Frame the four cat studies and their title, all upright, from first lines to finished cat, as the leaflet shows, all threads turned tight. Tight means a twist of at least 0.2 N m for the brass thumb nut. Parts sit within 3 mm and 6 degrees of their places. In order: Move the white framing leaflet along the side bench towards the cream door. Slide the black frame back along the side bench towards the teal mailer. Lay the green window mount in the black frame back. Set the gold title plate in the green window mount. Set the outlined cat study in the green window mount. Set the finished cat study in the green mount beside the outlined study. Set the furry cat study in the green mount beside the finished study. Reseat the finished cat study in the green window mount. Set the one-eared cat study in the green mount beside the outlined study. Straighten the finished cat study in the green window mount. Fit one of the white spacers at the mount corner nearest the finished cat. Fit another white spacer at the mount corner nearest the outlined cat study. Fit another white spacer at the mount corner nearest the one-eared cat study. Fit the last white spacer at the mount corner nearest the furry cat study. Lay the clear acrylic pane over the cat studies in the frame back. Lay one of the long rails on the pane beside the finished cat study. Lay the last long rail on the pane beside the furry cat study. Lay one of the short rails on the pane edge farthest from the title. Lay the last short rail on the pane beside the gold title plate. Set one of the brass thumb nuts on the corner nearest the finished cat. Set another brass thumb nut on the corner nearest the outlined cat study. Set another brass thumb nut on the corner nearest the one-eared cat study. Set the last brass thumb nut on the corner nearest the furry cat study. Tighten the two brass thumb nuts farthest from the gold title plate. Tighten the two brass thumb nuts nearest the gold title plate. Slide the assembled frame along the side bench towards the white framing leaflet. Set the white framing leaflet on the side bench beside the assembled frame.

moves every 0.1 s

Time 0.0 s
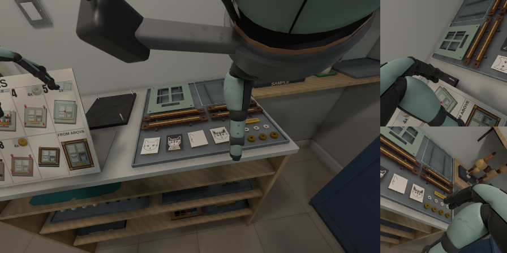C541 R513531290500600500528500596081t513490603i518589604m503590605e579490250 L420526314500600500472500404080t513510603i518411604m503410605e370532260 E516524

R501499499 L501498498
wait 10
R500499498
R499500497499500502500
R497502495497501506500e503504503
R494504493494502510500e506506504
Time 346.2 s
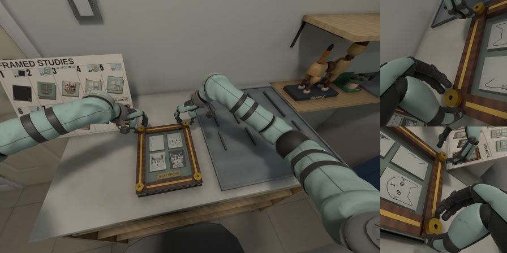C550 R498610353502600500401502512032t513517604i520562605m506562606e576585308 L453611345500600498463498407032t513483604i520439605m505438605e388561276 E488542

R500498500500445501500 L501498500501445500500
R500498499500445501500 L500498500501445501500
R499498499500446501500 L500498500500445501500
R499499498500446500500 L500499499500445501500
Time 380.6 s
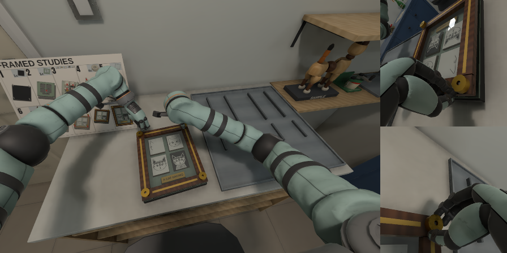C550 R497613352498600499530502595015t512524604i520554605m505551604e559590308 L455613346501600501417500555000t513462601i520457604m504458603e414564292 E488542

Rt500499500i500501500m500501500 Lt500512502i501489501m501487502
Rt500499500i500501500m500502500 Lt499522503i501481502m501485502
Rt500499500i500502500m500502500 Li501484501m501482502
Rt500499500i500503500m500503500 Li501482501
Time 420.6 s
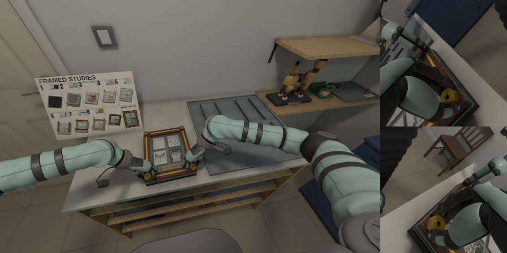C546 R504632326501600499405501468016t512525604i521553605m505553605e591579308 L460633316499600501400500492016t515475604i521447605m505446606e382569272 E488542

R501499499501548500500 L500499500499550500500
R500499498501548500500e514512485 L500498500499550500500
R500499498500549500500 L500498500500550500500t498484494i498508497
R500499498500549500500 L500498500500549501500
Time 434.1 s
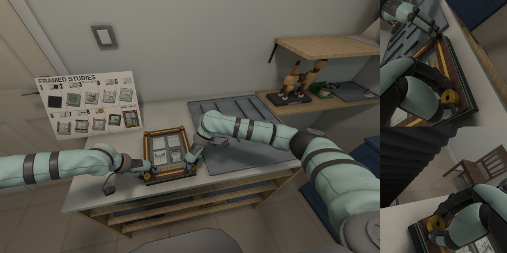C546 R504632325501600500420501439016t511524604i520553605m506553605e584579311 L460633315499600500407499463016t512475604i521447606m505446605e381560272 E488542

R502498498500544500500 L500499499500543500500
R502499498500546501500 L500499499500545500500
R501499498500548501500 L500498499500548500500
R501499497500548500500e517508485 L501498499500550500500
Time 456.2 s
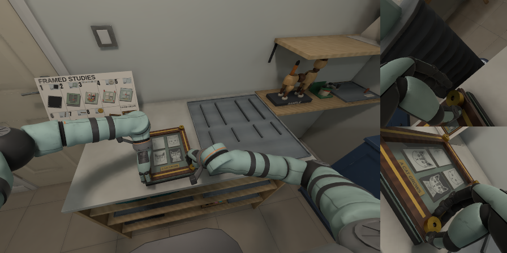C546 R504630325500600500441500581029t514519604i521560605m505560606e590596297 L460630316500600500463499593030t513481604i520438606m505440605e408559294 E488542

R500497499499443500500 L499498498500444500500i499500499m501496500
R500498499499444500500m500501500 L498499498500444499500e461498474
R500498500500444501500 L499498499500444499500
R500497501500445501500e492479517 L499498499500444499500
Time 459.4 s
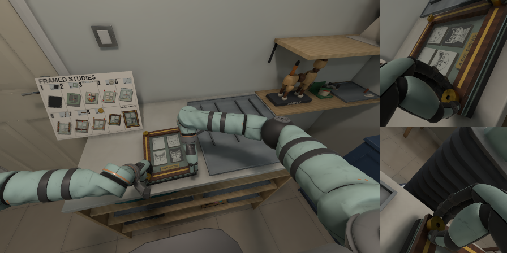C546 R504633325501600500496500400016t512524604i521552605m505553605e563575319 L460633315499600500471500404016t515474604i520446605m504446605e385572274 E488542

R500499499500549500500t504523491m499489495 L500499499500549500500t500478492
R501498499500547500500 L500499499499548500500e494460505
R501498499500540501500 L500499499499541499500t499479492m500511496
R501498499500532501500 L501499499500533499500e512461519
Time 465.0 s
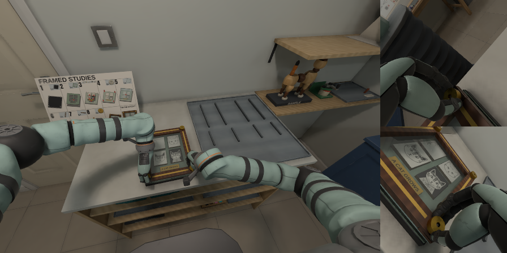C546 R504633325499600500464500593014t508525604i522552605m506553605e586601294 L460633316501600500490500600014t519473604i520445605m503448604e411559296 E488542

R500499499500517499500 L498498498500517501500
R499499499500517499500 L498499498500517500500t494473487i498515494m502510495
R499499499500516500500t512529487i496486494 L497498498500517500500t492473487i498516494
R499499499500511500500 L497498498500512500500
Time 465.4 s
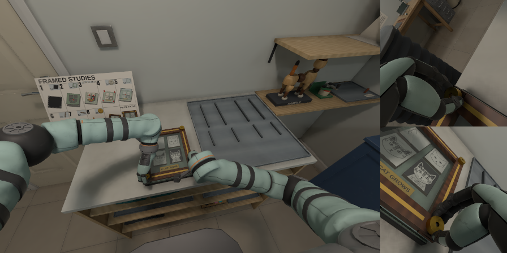C546 R504633325499600500490500599013t506526603i522551605m507553605e578608291 L460633316501600500516500599013t522472604i520444605m503450604e415559297 E488542

R500499499t514529487 Lt488473487
R500499499500501499500
Rt516529487
Lt486473487
Rt513526489i496488495m498488494 Lt492476489i499514495m501507496
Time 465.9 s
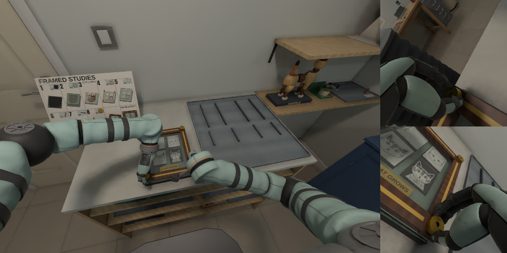C546 R504633325499600500492500600013t507526604i522551605m507552604e577609290 L460633316501600500518500598013t522472604i520444605m504450604e416559297 E488542

R500499499500499500500t506511497i498495498m499495498 L497498498500500501500t495490497i500506498m501503498
R500499499500497500500t499500500i500501500m500501500 L497498498500498501500t500501500i500499500m500499500
R500499499500496500500t500499500 L498498498500497500500
R500498499500494500500t500498500i500501500m500502500 L498497498500495500500t499502500i499498500m500498500
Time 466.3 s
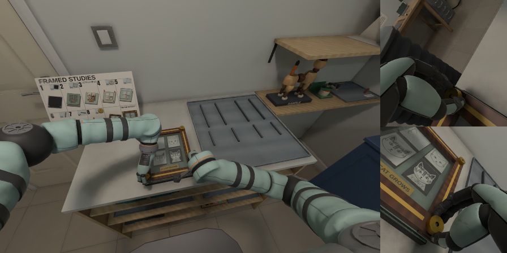C546 R504633325499600500487500599017t506524604i522553605m507554605e578608291 L460632316501600500514500599017t523475604i520443605m503448604e415559297 E488542

R500495499500482500500t500498500i500502500m500502500e519480514 L498494499500483500500t499502500i500498500m500498500e491494498
R500491499500467500500t501495500i500504500m500504500 L499491499500468500500t499504500i500495500m500495500
R500494499500459500500t504492500i499509500m500507500 L500494499500460500500t495507500i500495500m501491500
R500499499500458500500t505494500i499507500m499506500 L500500499500459500500t493506500i500497500
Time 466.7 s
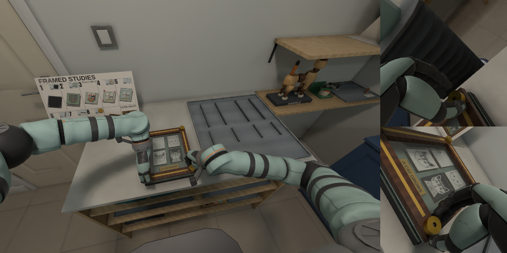C546 R504632325500600500442500581029t508518604i522559605m507559605e589597297 L460631316500600500466500594028t520480604i520438605m504441604e408557294 E488542

R500500499500472501500i498504500 L499502499500472500500t493504500i500500501
R500499499500489501500t503500500 L499500498500489500500t495502500i500501500
Rt502501501m499500501 L500499499t497501501m501500501
hold
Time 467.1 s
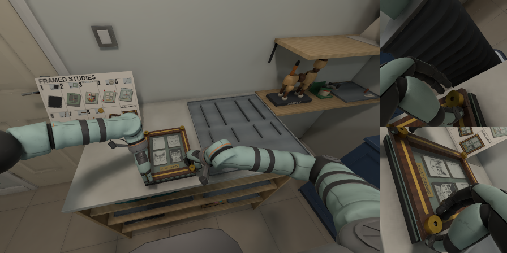C546 R504632325500600500429500570032t512517604i520561605m506562605e595592298 L460631316500600500450500587032t514483604i520439605m505438605e403558292 E488542

Rm499499500 Lt498499500i500502500
R499499499t501505500i500496500m500495500 L499500499t499494500i500504500m500505500
R497501498t501506500m500495500 L498502499i500504500m500505500
Ri500496500m500495500 L498503499i500504500m500505500
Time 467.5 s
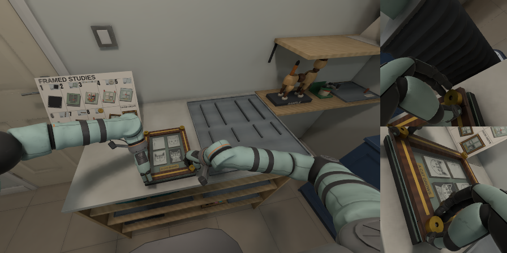C546 R503632325499600500429500570025t513520605i520559605m506558605e594592298 L459632316500600500450500587025t513479605i520442605m505442605e403558292 E488542

R499500498500501500500t500505500i500496501m500495500 L499501499500501500500t500495500i500504500m500505500
R500500499t500499500m500495500 Lt500496500i500504500m500505500
R500499499500501500500t500499500i500495500m500495500 L500499499500501500500t500501500i500499500m500505500
R500499499i500493500m500500499 Lt500491497i500504499m500504498
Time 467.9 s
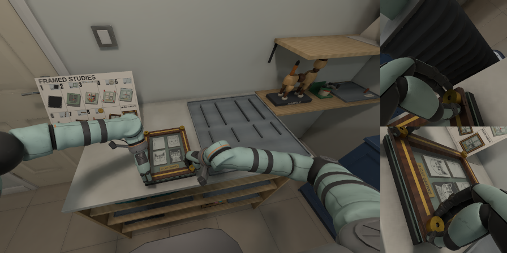C546 R503633325499600500430500571021t513521605i520554606m506554606e594593298 L459632316500600500451500587020t513477605i520444605m505446606e403559292 E488542

R500499499500502500500t500504499i500497499m500497499 L500499499500502500500t502480493i499510497m500509496
R500499499500504500500t501516496i499492498m499492497 L500499499500504500500t503473489i498514496m500512494
R500499498500506500500t503526491i498488495m499487495 L500499499500506500500t502480493i498511497m500510496
R500499498500510500500 L500498499500510500500t502479492m499511495
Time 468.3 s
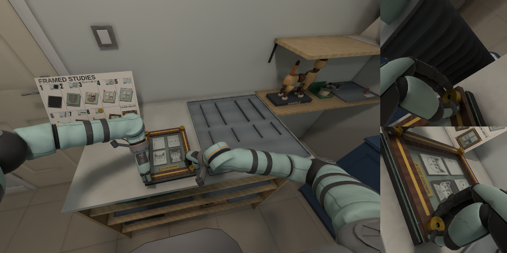C546 R503633325499600500435500576016t512524604i521552605m505553605e593594297 L459633316500600500458500591016t514475604i520445605m506446605e405559292 E488542

R500499499500514500500t502522492 L499498499501514500500t502476491i498513496m499512495
R500499499500516499500t503523492i497488496m500488495 L499499499501516500500t501474489i498515495m499513494e512497507
R500499499500517499500t505526490i497487495m500486494 L500499499500517500500t501472487i498516494m500514493
R500499499500517500500t506528488i496485494m499485492 L499498499500517500500
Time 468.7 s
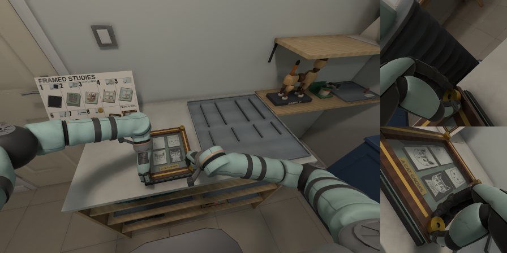C546 R503632325500600500456500590015t509524604i522551605m506553605e588599296 L460632316501600500481500598015t517474604i519445605m504448605e409558295 E488542

R500499499500517500500t508529487m499484492 L499498499500517500500t499472487m501512494
R500499499500516500500i496485494 L499498498500517501500t497473488i498517494
R500499499500516500500t510529487e485511495 L498498498500517501500
R500499499500517499500 L498498498501517500500t493473488
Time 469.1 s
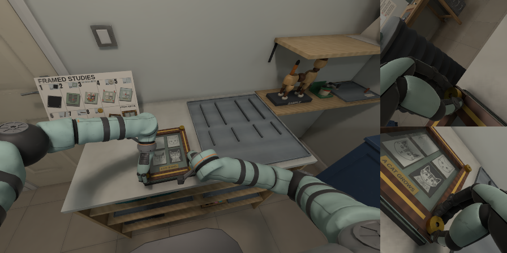C546 R503633325499600500479500598014t508525604i521552605m507552605e582605293 L460632316500600500506500600014t521473604i519444605m504449605e414558296 E488542

R499499498500517499500 L498498498501517500500
R499499498500511500500 L498498499500512500500t490473488
R500499499500504500500t513528488i496484494 L498498499
Lt487474488
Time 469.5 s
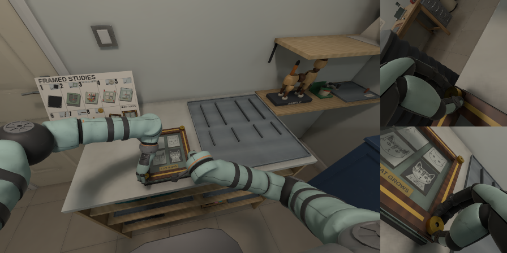C546 R503633325499600500492500600013t507526603i521551605m507552605e577609290 L460632316501600500519500598013t522473604i519444605m504450605e416558297 E488542

Rt514529487
Rt513525490i496487495m498486494 Lt491476490i499515495m500508496
R501499499500499499500t506511497i498494498m499494498 L499498499500499500500t495490497i500507498m500503498
R500499499500497499500t500499500i500501500m500501500 L499498499500497500500t500501500i500499500m500499500
R500498499500496500500t500499500 L499498498501496501500
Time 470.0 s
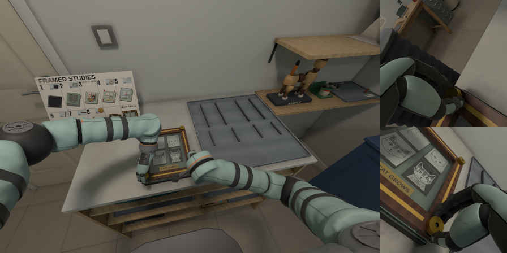C546 R503633325500600500490500599015t507524604i521552605m507552605e577609291 L460632316501600499516500599014t522474604i519443605m504449605e416559297 E488542

R501498499500494500500t500499500i500502500m500502500 L500497498501494501500t500502500i500498500m501498500
R500495499500479500500t500499500i500502500m500502500 L500494499500480500500t499502500i500498500m500497500
R500491499499461500500t501496500i500504500m500504500 L499491499500462499500t499505500i500496500m500495500
R500491499499452500500t503493500i500509499m499507500 L499492499500452500500t494508500i500495500m500491500e469495486
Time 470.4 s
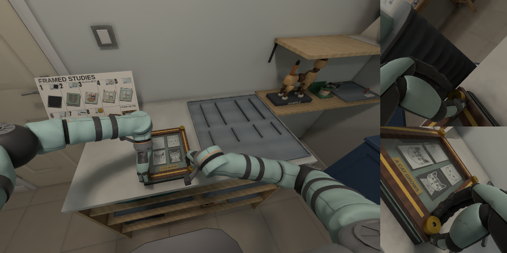C546 R503631325500600499459501591021t507522604i521555606m507555605e586600296 L459631316500600500485500599021t522477604i519440606m504446605e410558295 E488542

R500495499500449500500t504494501i499508500 L500496499500449500500t493506501i501497500m501493501e467496483
R500499499500448501500t504497501i499505500 L499500499500449500500t493504501i501500500e466499480
R500501500500450502500t503499500i499501500m499502500 L499503498500451499500t495501500m501498500
R500500501500467502500t502500500 L500502499500467499500
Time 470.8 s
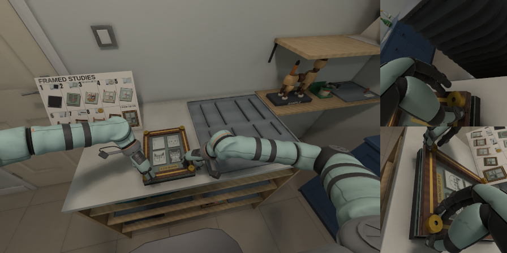C546 R504631325501600500405500532032t511517604i520562605m506561605e597585301 L459631316499600500417499556032t514483605i520438606m505439605e395556287 E488542

R499498501500487501500 L500500499500486499500
Rt501500500 Lt499500500
hold
Rt501502500i500499500m500498500 Lt499499500i500502500m500501500
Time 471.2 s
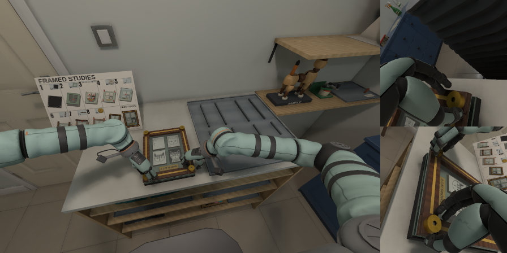C546 R503631325500600500404500527032t512517604i520562605m506562605e597583302 L459631316500600500414500551032t513483604i520439606m505438605e393557285 E488542

R500500498t500505500i500495500m500495500 L498500498t499495500i500506500m500504500
R498502496t500505500 L497502498
R498502496t500504500i500495500m500495500 L497502499501501500500t500496500i500506500m500504500
Rt500504500i500495500m500495500 Lt500496500i500506500m500504500
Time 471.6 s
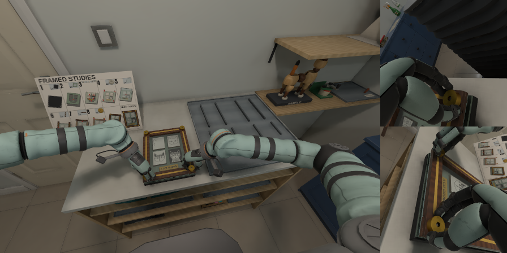C546 R503632324500600500404500527022t513522604i520557605m506556605e597584302 L458632316500600501415500552022t512478604i520444606m505443605e393557285 E488542

R500499499500501500500t500504500i500495500m500495500 Lt500496500i500504500m500504500
Rt500504500i500495500m500500499 Lt500496500i500501499m500504500
Rt500504499i499498499m500497499 L500499499500501500500t500498500i500504499m500501500
R500500499500501500500t501510497i499495498m499494497 L500500499t501492498i499507498m500503499
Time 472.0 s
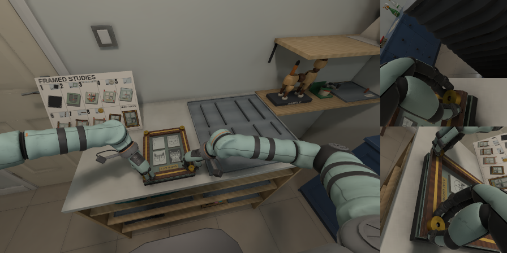C546 R503632324500600499404500528019t512523605i520555605m506555605e596584302 L458632316500600501415500553019t513477605i521446606m505444606e393557285 E488542

R500501499t501513496i499494498m499492497 L500501499500501500500t501488497i499509498m500505498
R500501499500502500500t501511497m500494498 L500501499500502500500t501487496
R500501499500504500500t502513496i499493498m500493498 L500502499500504500500t501486495i498508497m500506497
R500502499500506500500t502515496i498492498m500492498 L500502500500506500500t501484494i498509497m500506497
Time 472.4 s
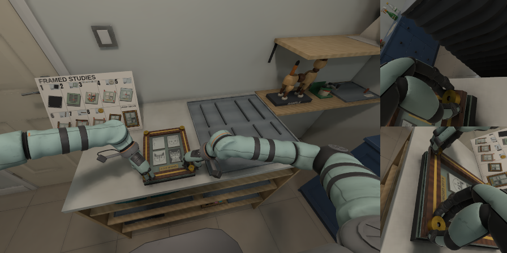C546 R503633324500600500405500533017t512524604i521554605m505554605e596585302 L458633316500600501417500556017t513476604i520447605m505446604e393558286 E488542

R500502500500510500500t503517495m500491497 L500502500500510500500
R500502500500514500500 L500502500500515501500
R501502500500517500500 L500502499500517501500e514500510
R501502500500517500500m499492497 L500502499500517500500
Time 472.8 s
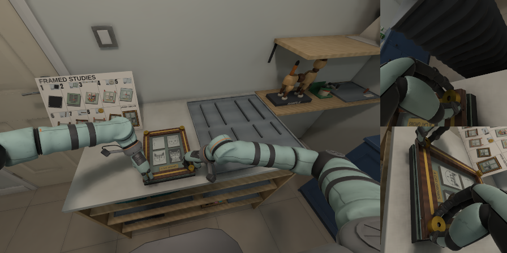C546 R503633325499600500413499549017t509524604i520553605m506554605e596588300 L458633316500600500429500570016t515476604i520447605m505447604e397558289 E488542

R501502500500517499500 L500502499500517500500
R501502499500518499500t508517495 L500502499501517500500
R501502500500518500500t510517495 L500502499501517501500t495484495m500504499
R501502500500517500500 L500502500500517501500
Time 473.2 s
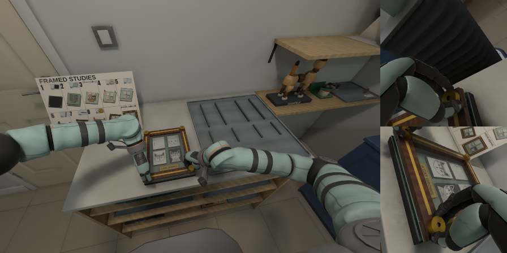C546 R503633325499600500430500571016t507525604i520553605m506554605e593593298 L459633316500600501451499587015t518475604i520447605m505447604e402559292 E488542

R501502500499517500500t512517495m499491497 L500502500500518500500
R501502500499518500500 L500502499500518500500t492485495i499510497
R501503500500518500500 L500502499500518500500
R502503500500518499500 L501502500500518500500t490486495
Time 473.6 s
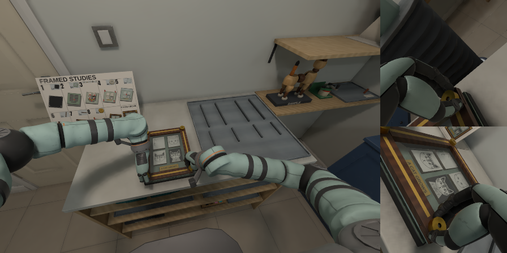C546 R503633325499600500449499586016t511524604i520552605m505555605e589599296 L458633316501600500474500597015t519474603i520447605m505446604e407560294 E488542

R503502500500518499500 L501501500500517501500
R503502500500518500500 L502501501500518501500t488486495m500506498e515498507
R503502500499518500500 L503502501500518500500
R503503501499517500500 L504502501501518500500
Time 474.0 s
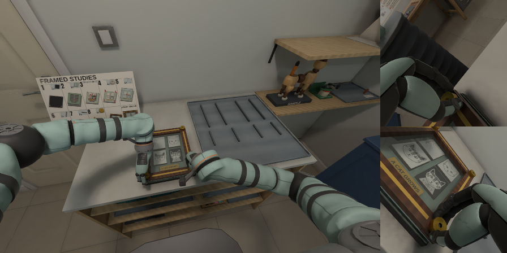C546 R503633325499600500472500596016t509525604i520551605m505555605e583605293 L458633316501600500499500600014t519473603i520446606m505447604e413559297 E488542

R504503501499518500500t511517494 L504501501501518500500
R504502500499518499500e483514490 L504501500500518500500
R504501500499512499500t505515495e488509494 L505500500500512500500t496488496i498509497m500507498
R505499499500505500500t501514495 L505498499
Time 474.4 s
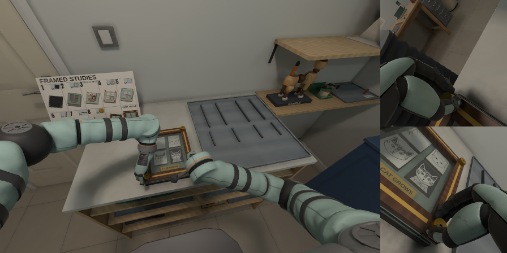C546 R503633325500600500491500600011t520529603i519550604m505555605e577610289 L459633316501600500518500598009t520470603i520451605m504446604e416559297 E488542

L505497499
Rt496508497i499495498m499488495
Rt495508497
R502499498t494508497 L501498499
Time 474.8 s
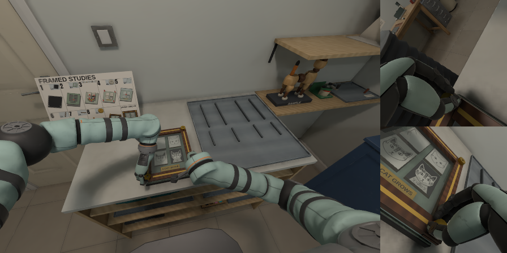C546 R503633324500600500492500600009t520531603i519550604m505555605e576611289 L459633316501600500518500598007t520469602i519452604m504445605e416558297 E488542

Rt495507498i500496499m500490497
R504499498500499500500t498503499i500499500m500496499 L503498499501499500500t495495498i500502499m501505498
R506498499500497500500t501500500i500501500m501500500 L506497499501497500500t494504501i501494501m501499500
R505498499500496500500t501499500i500501500m500501500 L506497499500496501500t493512502i501487501m501494500
